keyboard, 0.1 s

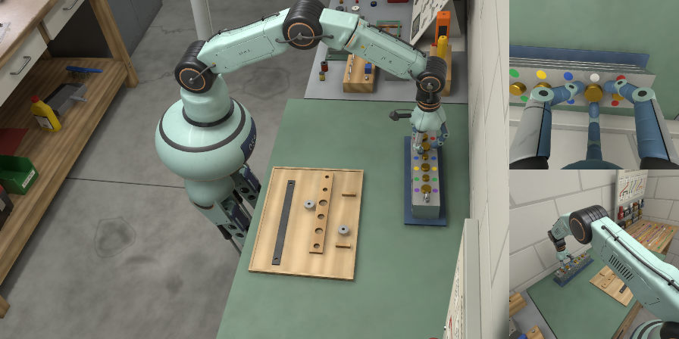R 300 1184 1131, -1 100 0, 60 1 80, 36, tips 0 -26 146, 23 13 146, -22 13 146. Base. Camera 1270, -12 72 68, 99 16 0

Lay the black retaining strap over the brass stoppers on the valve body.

> a1 r2
